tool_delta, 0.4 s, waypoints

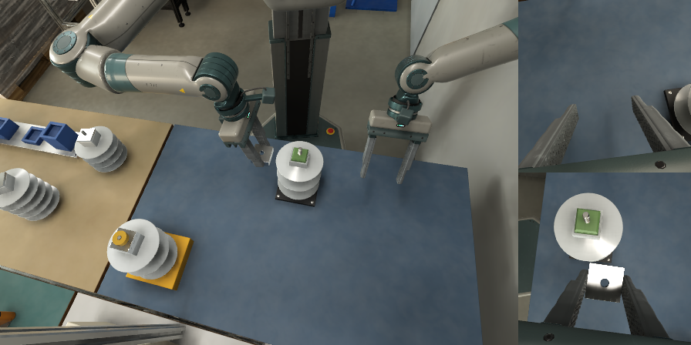R -55 633 390, 25 97 -7, -27 0 -96, 49. L 257 695 342, -12 87 -49, -97 0 24, 80. Camera 875, -9 88 46, 100 10 0

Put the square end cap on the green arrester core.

R589461501500501498490 L500500500499499501500
